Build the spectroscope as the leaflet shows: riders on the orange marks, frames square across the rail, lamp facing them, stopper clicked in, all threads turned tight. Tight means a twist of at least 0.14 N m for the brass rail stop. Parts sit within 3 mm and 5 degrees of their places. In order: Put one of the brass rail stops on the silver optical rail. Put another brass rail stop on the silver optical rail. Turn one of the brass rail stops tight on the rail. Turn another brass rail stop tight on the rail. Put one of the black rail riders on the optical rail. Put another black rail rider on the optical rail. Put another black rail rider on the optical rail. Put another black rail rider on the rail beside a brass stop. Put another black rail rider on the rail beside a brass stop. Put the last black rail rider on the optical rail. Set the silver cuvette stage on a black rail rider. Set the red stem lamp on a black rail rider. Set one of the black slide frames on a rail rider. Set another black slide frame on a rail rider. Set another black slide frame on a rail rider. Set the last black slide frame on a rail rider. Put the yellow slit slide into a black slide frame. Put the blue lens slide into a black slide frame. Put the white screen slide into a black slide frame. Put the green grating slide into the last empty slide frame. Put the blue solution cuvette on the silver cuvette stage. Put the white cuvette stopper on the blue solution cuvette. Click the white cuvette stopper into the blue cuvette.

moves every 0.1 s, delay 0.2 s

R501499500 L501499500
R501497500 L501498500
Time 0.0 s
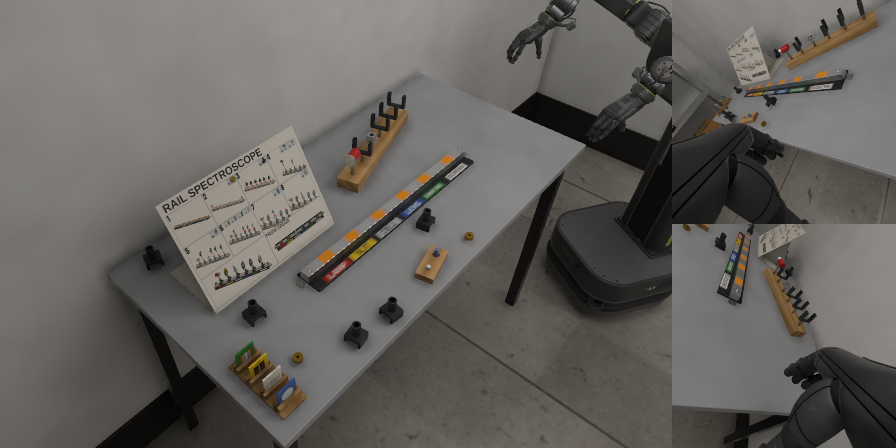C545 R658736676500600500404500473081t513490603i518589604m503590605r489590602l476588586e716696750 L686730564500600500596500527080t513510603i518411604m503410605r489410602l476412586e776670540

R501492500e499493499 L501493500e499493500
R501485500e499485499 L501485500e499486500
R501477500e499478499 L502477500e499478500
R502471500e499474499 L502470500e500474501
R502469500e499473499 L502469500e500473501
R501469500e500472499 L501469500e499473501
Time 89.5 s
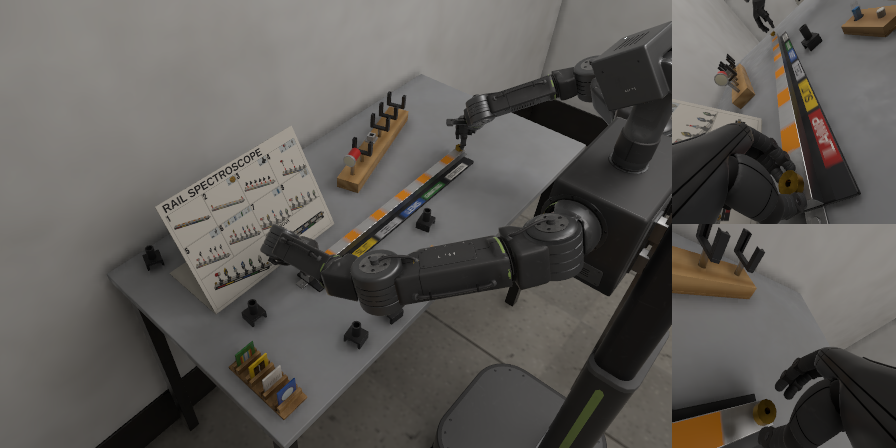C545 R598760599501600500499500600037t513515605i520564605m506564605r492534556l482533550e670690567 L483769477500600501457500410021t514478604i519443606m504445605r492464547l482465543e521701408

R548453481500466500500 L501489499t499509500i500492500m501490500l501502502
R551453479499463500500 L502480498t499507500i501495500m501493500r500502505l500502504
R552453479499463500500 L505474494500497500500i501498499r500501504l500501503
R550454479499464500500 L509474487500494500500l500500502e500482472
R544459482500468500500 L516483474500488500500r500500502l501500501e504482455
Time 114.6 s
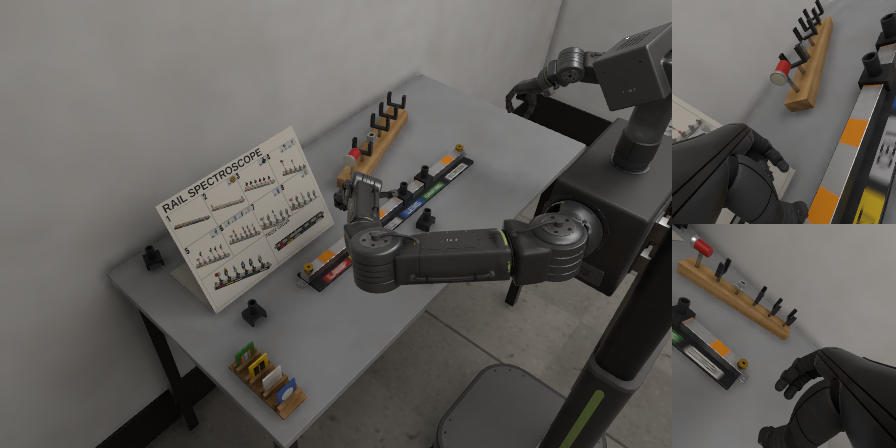C545 R630728586500600500426500568036t513515605i520564605m506564605r492534556l482533550e720685547 L507755505501600501538501408021t512484604i513437606m505463562r491466556l482467550e520691410

L448502445499481500500
L449502445499481500500e506496468
L449502445500481500500e506496472
L449502445500482501500e506497476
L448503446499482501500e506498480
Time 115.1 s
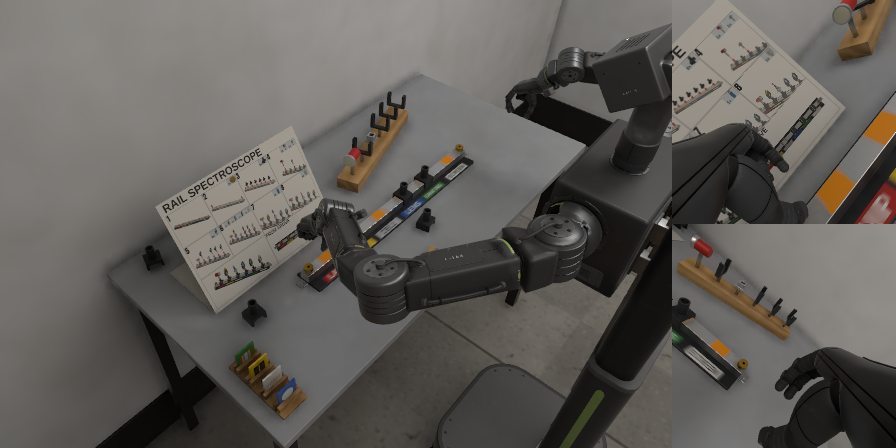C545 R630728586500600500426500568036t513515605i520564605m506564605r492534556l482533550e719684547 L485756481501600501562500422021t512484604i513437606m505463562r491466556l482467550e522690394

L449502446499481501500
L449502446499481500500
L449502446499481500500
L452503448500483501500
L461508458500486501500
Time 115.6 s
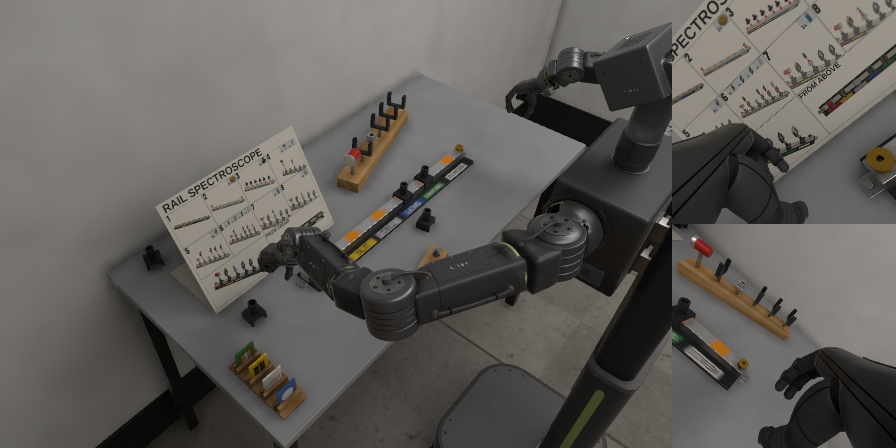C545 R630728586500600500426500568036t513515605i520564605m506564605r492534556l482533550e719684547 L463758459501600500581499441021t512484604i513437606m505463562r491466556l482467550e524690387

L473512470500490501500
L486510485
L495506494
L500501499499499501500
hold
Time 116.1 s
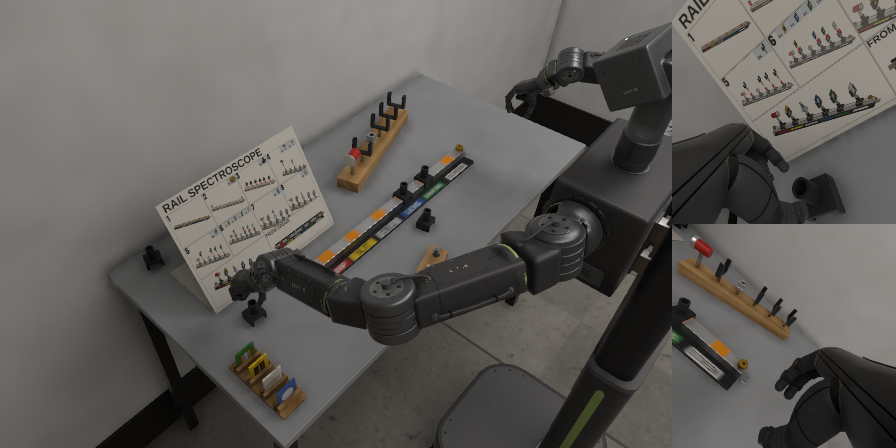C545 R630728586500600500426500568036t513515605i520564605m506564605r492534556l482533550e719684547 L451762446501600500588500453021t512484604i513437606m505463562r491466556l482467550e524692387

L501499500
hold
L500504500
L501511501
L501518502
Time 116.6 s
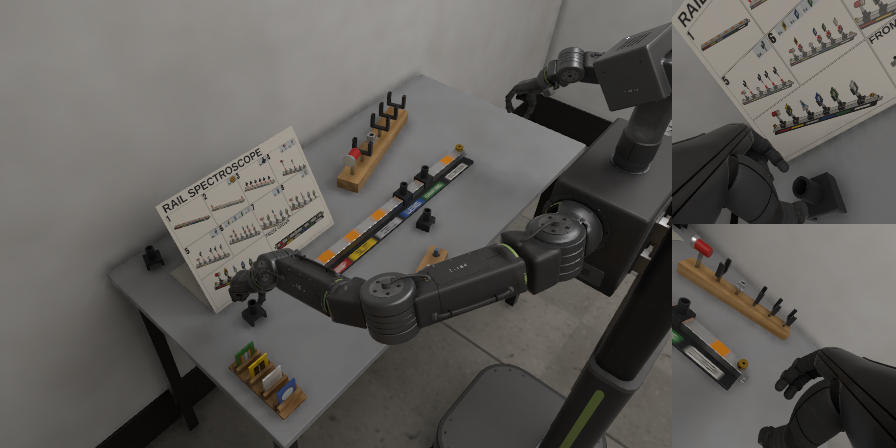C545 R630728586500600500426500568036t513515605i520564605m506564605r492534556l482533550e719684547 L451762447500600500589500454021t512484604i513437606m505463562r491466556l482467550e524692388

L501523501e498508510
L501520500e498507509
Le499502506
L501504499
hold
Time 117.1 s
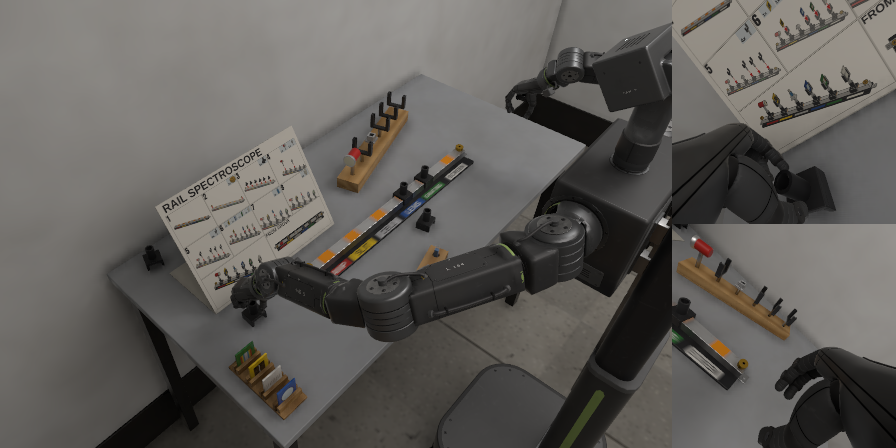C545 R630728586500600500426500568036t513515605i520564605m506564605r492534556l482533550e719684547 L451770447500600500589500453021t512484604i513437606m505463562r491466556l482467550e523695391

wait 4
L501499500
L501499501
hold
hold
hold
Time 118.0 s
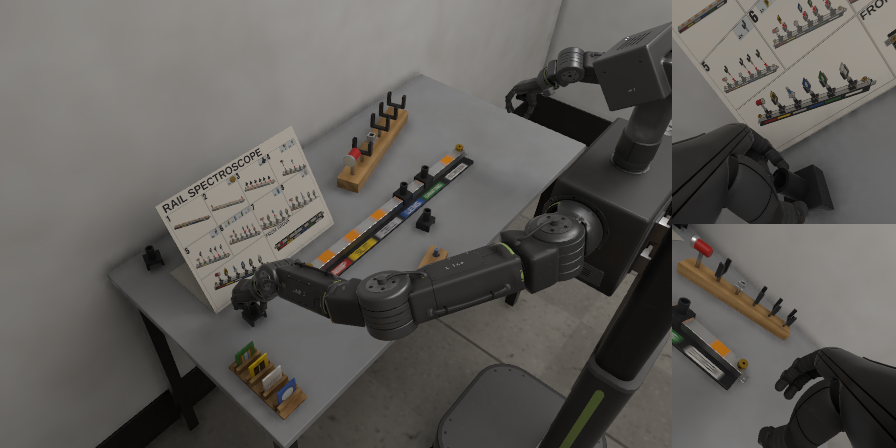C545 R630728586500600500426500568036t513515605i520564605m506564605r492534556l482533550e719684547 L451770447500600500589500454021t512484604i513437606m505463562r491466556l482467550e523695391

Lt500498500i500504499
Lt500496500i500506499
Lt500496500i500505500
Lt500496500i500504500
Lt500497500i500504500
Lt500497500i500505500
